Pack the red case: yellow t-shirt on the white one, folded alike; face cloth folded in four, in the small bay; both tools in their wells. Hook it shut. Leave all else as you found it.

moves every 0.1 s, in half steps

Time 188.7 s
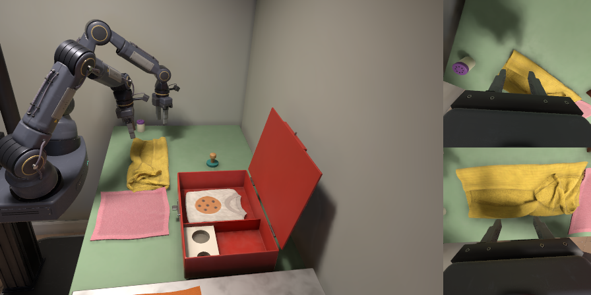C531 R414672552517599498522495403070e393574486 L438677596498600492564495423048e379573578

R487528549501504493500 L503520500498530499500
R487540571501504493495 L498530499498530499497
R485546582500504494500 L496538502498530499497
R488544579500504494494 L496536502498528499500
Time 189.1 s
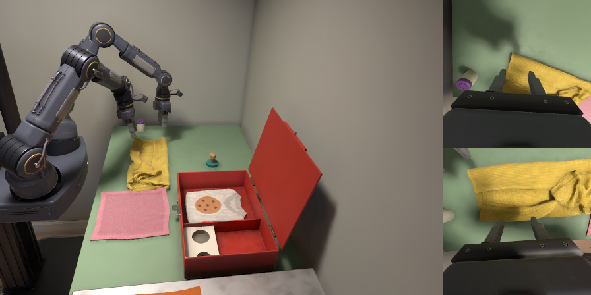C531 R412680566521598497519493402059e391583501 L438683597497600491545493411048e382576581

R488544579501502493500 L497536497498528499497
R486546581501502493494 L497536497498528499500
R487546583501504493500 L496538499497528500500
R488542576500504494500 L497534500497526500500
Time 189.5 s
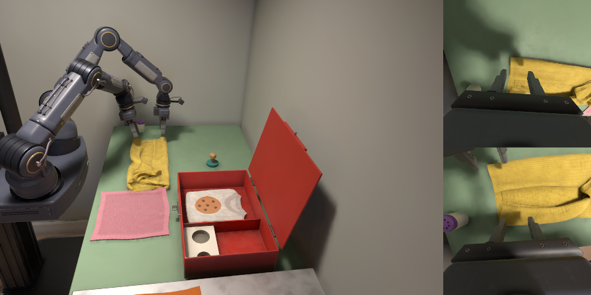C531 R410690584526597496516492402047e386598517 L438692597495599490525492403045e386580584

R491526545 L498520499498516499500
R497508513501500498500
hold
hold
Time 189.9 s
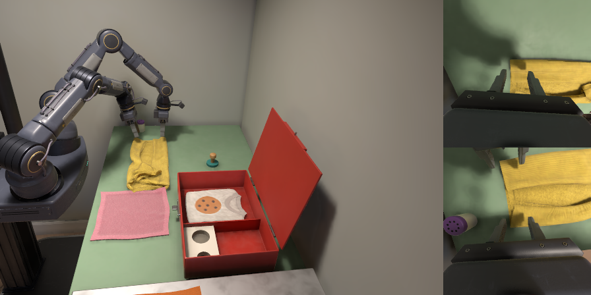C531 R409694590527596495515491401047e383605522 L438694597495599490517491402045e387582585

R500510500 L498510499
R500522503 L498522499
R500528503 L497526497
R500526503 L497526497
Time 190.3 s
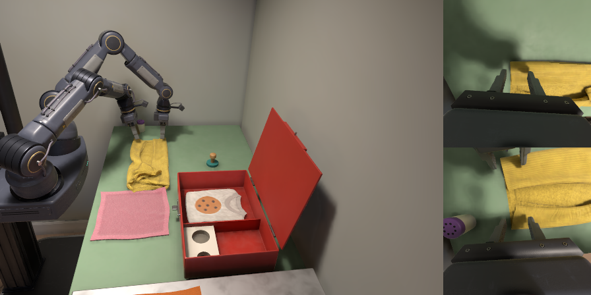C531 R409698591527596496515491401047e383607523 L438699597495599490518491402045e389584586

R500524500 L497522497
R498518499 L500518497
R498516499 L500516497
R498514499 L498514499
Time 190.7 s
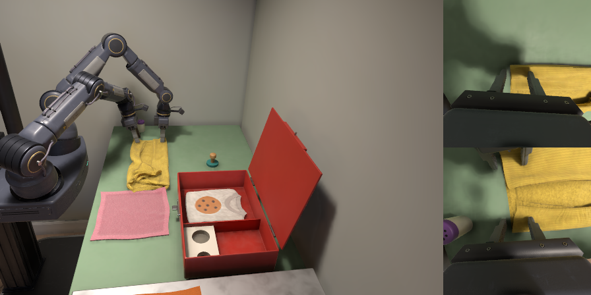C531 R409703591527596496515491401047e384610524 L438703597495599490518491402045e391586586

R500508497 L498510499
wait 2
R498500499
hold
R498498499500500500494 L500500497500500500496
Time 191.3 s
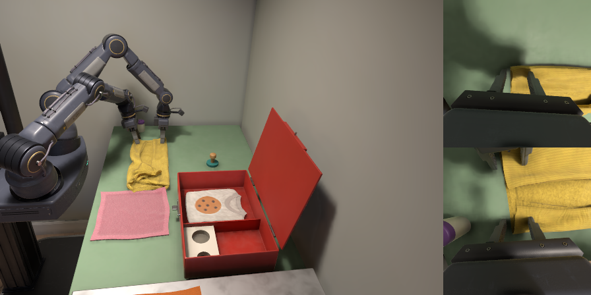C531 R409704591527596496515491401047e384611525 L438704597495599490518491402045e392587587

R500498494 L500500494
R499498492500500500490 L501500493501500498491
R499498492 L501500490
R501498493501500498493 L501500490500502500486
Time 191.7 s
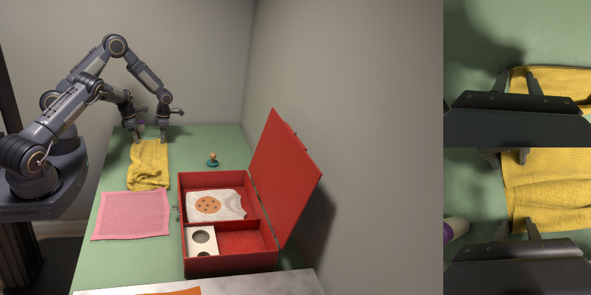C531 R409704590527596495515491401037e384610524 L438704596495599490518491402036e392586586

R501498493 L498500493
R498498493500500500496 L498500493500500500494
R499498492 L499500492
R499500492500500500494 L499500492502500501495
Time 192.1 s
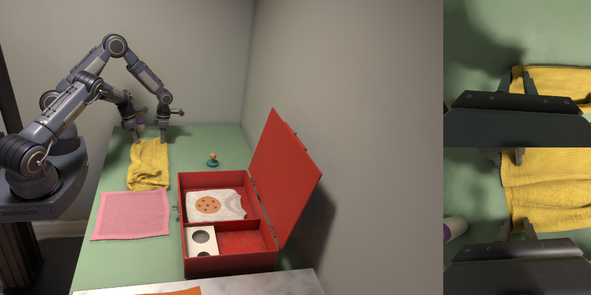C531 R409704589527596496515491401026e384609524 L438704595495599490517491402025e392586586

R499500492 L499500492
R499498492500500500495e511500496 L498500493500500500495
R501498493e511500496 L498500493
R501498493500500500495 L499500492500500500495
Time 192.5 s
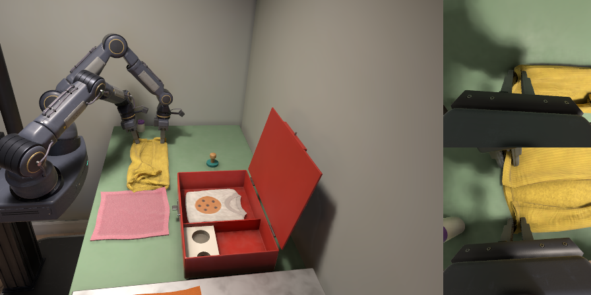C531 R410704588527596496515491401016e385608523 L438704594495599490517491402016e392586585

R499498492 L499500492
R499500492500500500497 L499500492500500500497
R501500493 L499500492
L498500493500500500497
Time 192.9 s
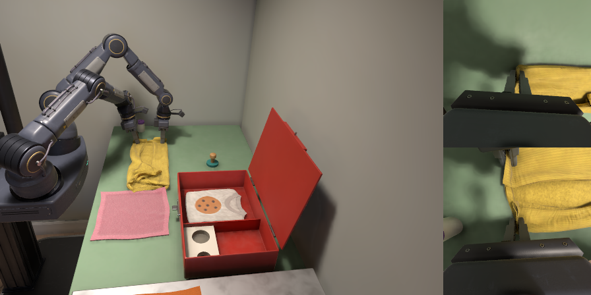C531 R410704587527596495515491402007e386607522 L439704592495599490517491402007e392586585

R498498496
R498498496 L498500496500500500503
L500500497500500500495
hold
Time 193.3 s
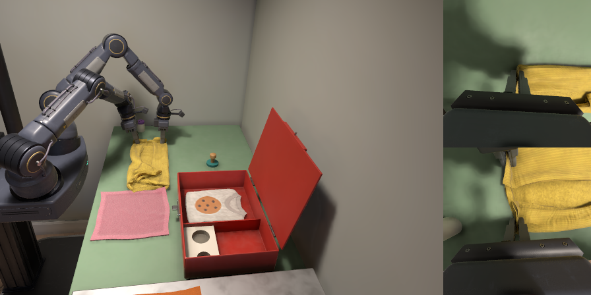C531 R410704586527596495515491402007e386607522 L439704592495599490517491402007e393586584

hold
hold
hold
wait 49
R497496500 L497496500
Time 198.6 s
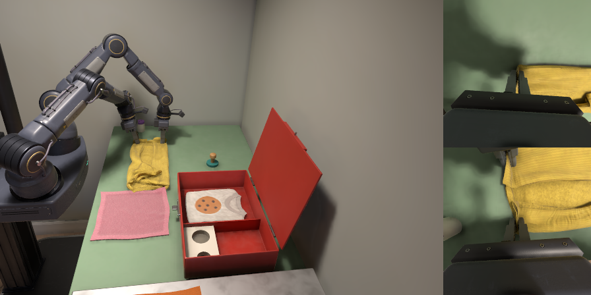C531 R410704586527596495515491402007e386607522 L439704592495599490517491402005e393586585

R498486506 L496486505
R495482512 L497482513
R493488520502500501495 L496488523
R492496528 L495494530
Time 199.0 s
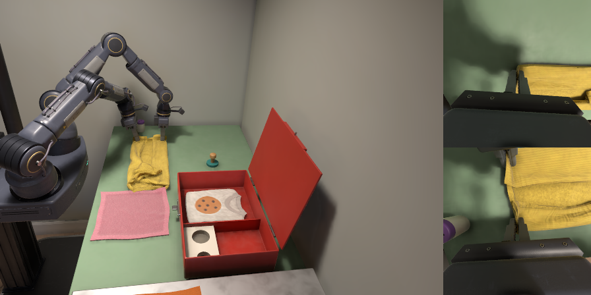C531 R409701590527596496515492401007e385608523 L438702596495599490517491402005e391585586

R494498532 L494498532
R491498532 L495498530
R491498532501500498500 L494498532
R492498525 L495498525
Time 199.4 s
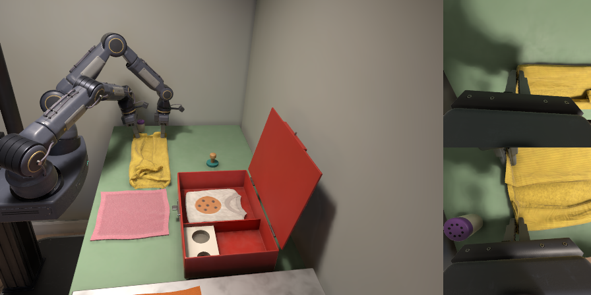C531 R408701597527596496515492401005e382615527 L437702603495599490517491402005e390586589

R495498512 L497498513
hold
hold
hold
hold
